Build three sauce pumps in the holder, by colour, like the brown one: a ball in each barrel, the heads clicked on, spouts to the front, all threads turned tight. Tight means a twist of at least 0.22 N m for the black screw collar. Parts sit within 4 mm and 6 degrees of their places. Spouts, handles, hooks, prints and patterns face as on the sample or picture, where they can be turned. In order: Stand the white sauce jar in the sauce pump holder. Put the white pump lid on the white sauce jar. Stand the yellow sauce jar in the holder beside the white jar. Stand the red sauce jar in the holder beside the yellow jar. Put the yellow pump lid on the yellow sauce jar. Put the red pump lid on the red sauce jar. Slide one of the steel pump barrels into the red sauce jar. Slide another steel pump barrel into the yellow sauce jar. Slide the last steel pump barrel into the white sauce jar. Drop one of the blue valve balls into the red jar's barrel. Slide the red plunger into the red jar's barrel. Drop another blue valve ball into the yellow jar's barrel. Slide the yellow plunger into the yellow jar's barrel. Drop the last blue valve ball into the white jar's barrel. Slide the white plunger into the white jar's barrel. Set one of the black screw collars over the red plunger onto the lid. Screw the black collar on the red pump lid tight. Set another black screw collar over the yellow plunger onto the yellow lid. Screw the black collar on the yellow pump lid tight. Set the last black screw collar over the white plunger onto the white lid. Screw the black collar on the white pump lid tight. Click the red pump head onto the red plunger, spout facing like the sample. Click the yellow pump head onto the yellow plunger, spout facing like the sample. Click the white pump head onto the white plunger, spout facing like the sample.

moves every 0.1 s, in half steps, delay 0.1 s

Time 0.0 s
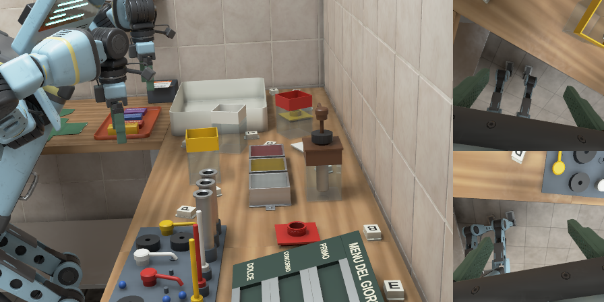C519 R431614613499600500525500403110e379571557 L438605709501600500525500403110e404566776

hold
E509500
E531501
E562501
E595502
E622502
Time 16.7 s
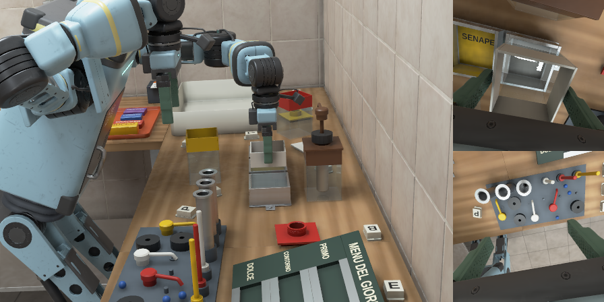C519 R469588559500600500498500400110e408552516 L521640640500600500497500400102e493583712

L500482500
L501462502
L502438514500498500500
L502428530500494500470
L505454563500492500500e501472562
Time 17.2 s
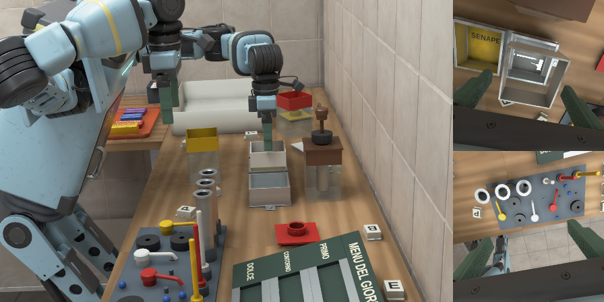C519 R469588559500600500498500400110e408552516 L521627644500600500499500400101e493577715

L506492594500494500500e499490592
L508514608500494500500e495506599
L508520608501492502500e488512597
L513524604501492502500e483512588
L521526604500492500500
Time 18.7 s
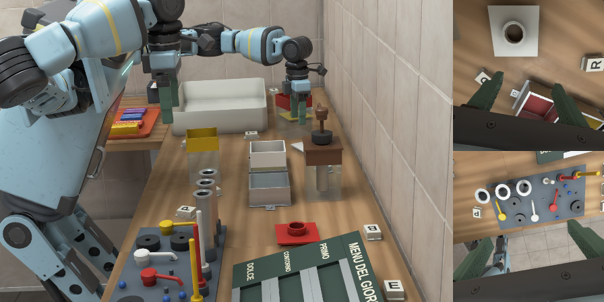C519 R469587559500600500498500400110e408552516 L552643722500600499520499402072e484585758

L549516555
L534510532502498499500
L516504514501498498500
L505500503
hold
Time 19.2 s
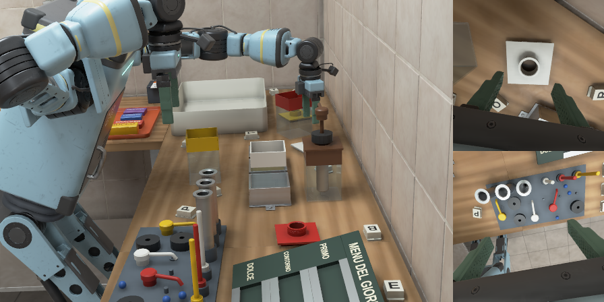C519 R469588559500600500498500400110e408552516 L560645731500600500523500403072e486586753

hold
L500516500
L499534498
L499556496e502520491
L499568496
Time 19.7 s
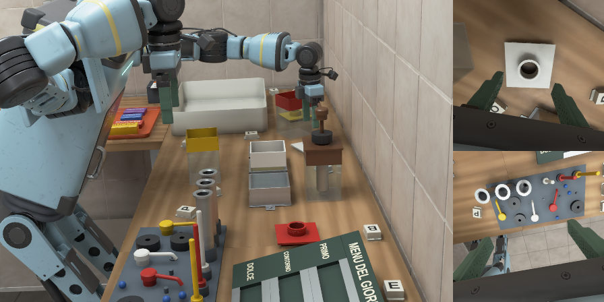C519 R469587559500600500498500400110e408552516 L560652731500600500523500403072e486589752

L499566498
L500554500
L500536500
L499522498
L500510500
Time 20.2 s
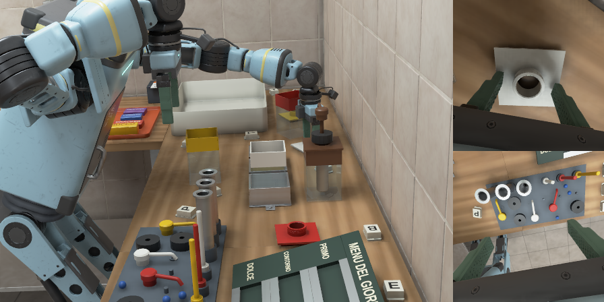C519 R469588559500600500498500400110e408552516 L560665730500600500523500403072e486596750

hold
hold
hold
L500500500500500500460
L500500500500500500460
L500500500500500500460
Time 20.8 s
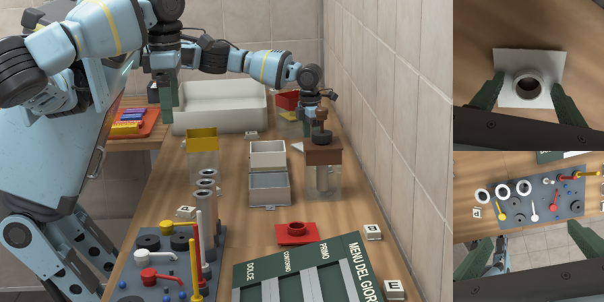C519 R469588559500600500498500400110e408552516 L560665731501600500523500403055e486596750

L500500500500500500460
L500500500500500500490
L500500500500500500490
L500500500500500500490
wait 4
L500482500
L500462500
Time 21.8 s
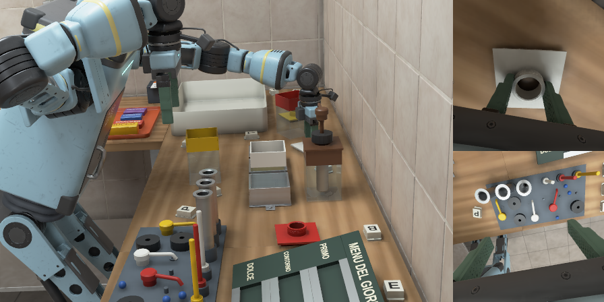C519 R469588559500600500498500400110e408552516 L560664730500600500523500403042e486595750

L500442500500502500500
L499432498501506502500
L500426500500506500500e499458513
L500426500500506500500
L498424499501508502500
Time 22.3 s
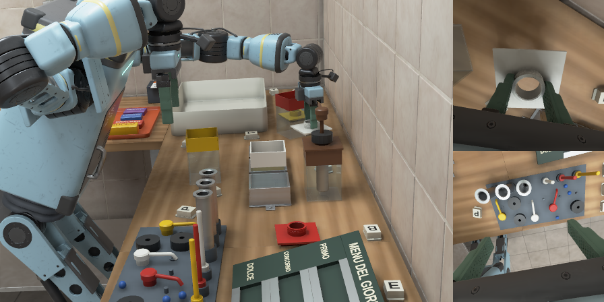C519 R469588559500600500498500400110e408552516 L560646730501600500519500402042e486586753

L496424493501508502500
L489424476500506500500
L480428458500508500500
L470438438498508501500e498466501
L461448422498508501500
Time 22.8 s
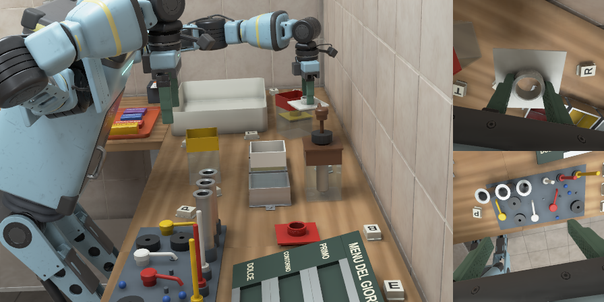C519 R469587559500600500498500400110e408552516 L555626721500600500511500401042e486577754

L458454416500510500500
L457454413501510502500
L457454413501510502500
L457454413498510501500e507472473
L457454414498508501500
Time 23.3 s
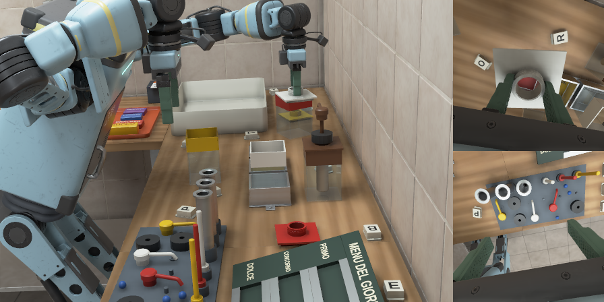C519 R469588559500600500498500400110e408552516 L543613698500600500502500400042e487570749

L455454413500510500500
L454454411500510500500
L457456414500510500500
L457454414501510502500e505468445
L457454413500510500500
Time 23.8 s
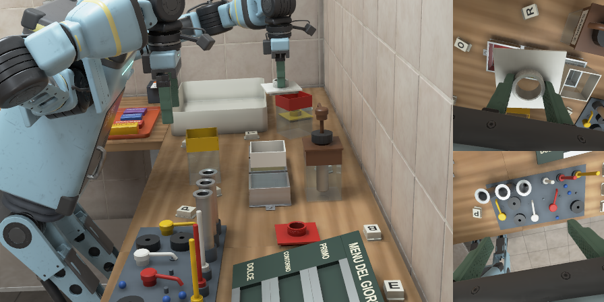C519 R469587559500600500498500400110e408552516 L531600674500600500493500400042e490563736

L457458413500508500500
L458470416498508501500
L466512431498510501500
L477560455500510500500
L490588478500508500500e510540493
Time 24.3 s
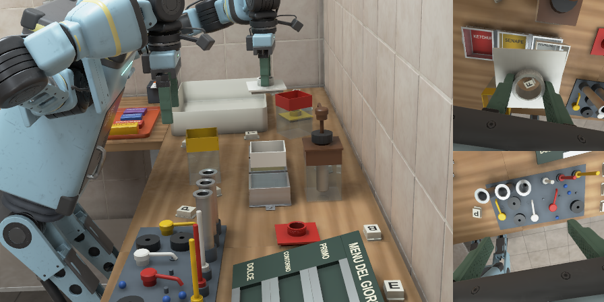C519 R469588559500600500498500400110e408552516 L521600654500600500484501401042e491562722

L496590495498508501500e509540508
L498572501498506501500
L500546500500504500500
L500524500
hold
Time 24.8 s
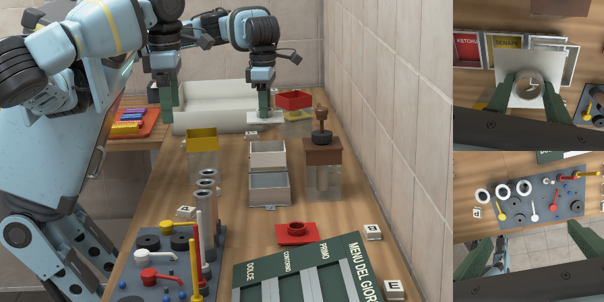C519 R469588559500600500498500400110e408552516 L521617653500600500479500402042e492570724

hold
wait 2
L503508487
L502518470500502500500
L501526458
L501530454
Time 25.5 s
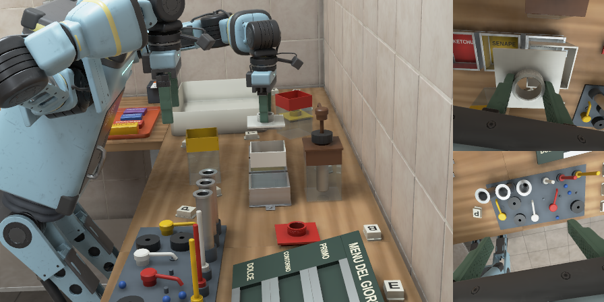C519 R469588559500600500498500400110e408552516 L521620649500600500478500402042e493572718

L501532460498502501500
L501532468
L499528484
L500522494
L500518500
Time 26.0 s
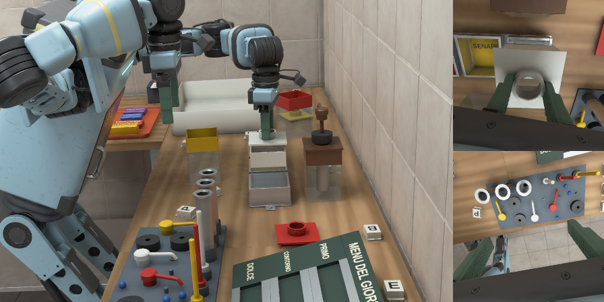C519 R469588559500600500498500400110e408552516 L522628641500600500478500403042e492577712

L500518500
L500518500
L501522502e501504502
L501526502
L501528502
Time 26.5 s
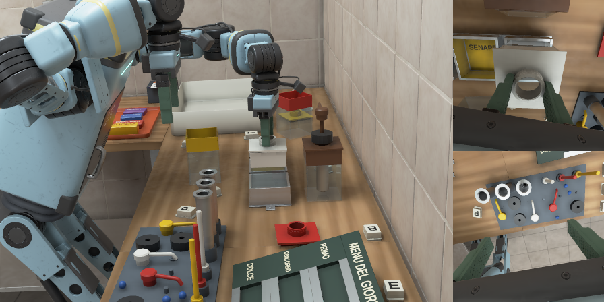C519 R468587559500600500498500400110e408552516 L521631640500600500477500403042e493578711

L501530502
hold
hold
L502516501
L502504501501500502518
L502502501
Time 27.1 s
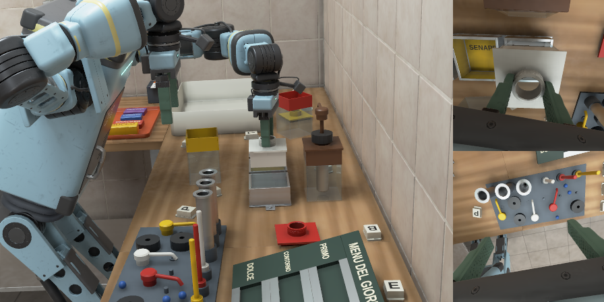C519 R469588559500600500498500400110e408552516 L521631640500600500477500403043e493578711

L501502502
hold
L498496501
L500484500
L500468500
